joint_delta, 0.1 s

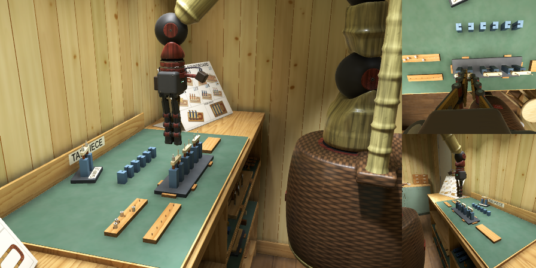R joints -27 3 32 100 0 45 18, 473 229 157, 0 0 -100, 16 -99 0, 7. Torso joints 267. Camera 15 1031 444, 41 -87 -29, -90 -43 0

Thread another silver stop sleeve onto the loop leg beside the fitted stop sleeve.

R500501502501500496500493
